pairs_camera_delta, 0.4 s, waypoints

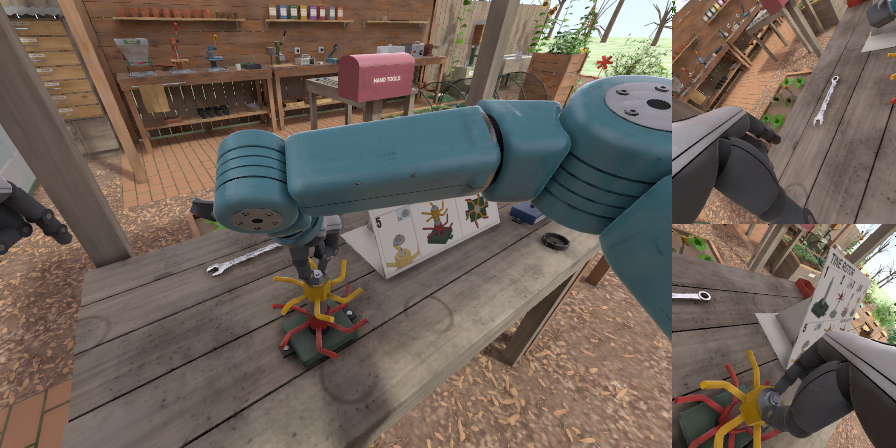R -29 71 431, 0 82 57, 50 -49 71, 9, tips 16 29 124, 16 62 124, 7 44 63. L -315 47 279, 0 82 57, 6 57 -82, 71, tips 15 12 123, 15 -106 124, 6 -43 76. Base. Head -4 35. Camera 461, 0 -82 -57

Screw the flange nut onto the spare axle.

R: position x=+0 y=+0 z=+1 grip=-9 thumb thumb_x=+1 thumb_y=+7 thumb_z=-1 index index_x=+0 index_y=-2 index_z=-1 middle middle_x=+0 middle_y=+0 middle_z=+0 | L: position x=+0 y=+0 z=+0 rotation rx=-0.1 ry=-0.1 rz=+0.0 grip=+1 thumb thumb_x=+0 thumb_y=+0 thumb_z=+0 index index_x=+0 index_y=+0 index_z=+0 middle middle_x=+0 middle_y=+0 middle_z=-2 | base forward=+0 left=+0 turn_left=+0.0
